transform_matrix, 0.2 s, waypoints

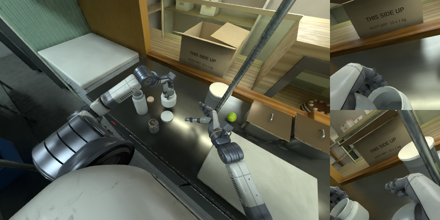R 421 113 144, 6 94 -34, 100 -6 0, 96, tips 15 -12 123, 21 106 124, 4 106 125, -13 107 122, -28 104 102. L 458 285 136, 15 -29 -95, -94 -35 -5, 61, tips 15 -10 124, 21 -84 125, 4 -88 126, -13 -82 122, -27 -82 109. Head 37 54. Camera 98 44 575, 46 35 -81, 61 -80 0
right matrix: 0.019 0.998 0.061 0.421 0.341 -0.064 0.938 0.113 0.940 0.003 -0.341 0.144; gripper: 0.096; thumb: 0.015 -0.012 0.123; index: 0.021 0.106 0.124; middle: 0.004 0.106 0.125; ring: -0.013 0.107 0.122; little: -0.028 0.104 0.102
left matrix: 0.313 -0.937 0.154 0.458 -0.894 -0.346 -0.286 0.285 0.321 -0.048 -0.946 0.136; gripper: 0.061; thumb: 0.015 -0.010 0.124; index: 0.021 -0.084 0.125; middle: 0.004 -0.088 0.126; ring: -0.013 -0.082 0.122; little: -0.027 -0.082 0.109
head: 0.651 0.950

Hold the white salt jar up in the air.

right matrix: 0.018 0.998 0.060 0.425 0.342 -0.063 0.938 0.111 0.940 0.004 -0.342 0.136
left matrix: 0.168 -0.979 0.112 0.443 -0.929 -0.195 -0.314 0.227 0.329 -0.051 -0.943 0.140; gripper: 0.046; thumb: 0.016 -0.043 0.118; index: 0.020 -0.067 0.123; middle: 0.004 -0.076 0.124; ring: -0.012 -0.078 0.122
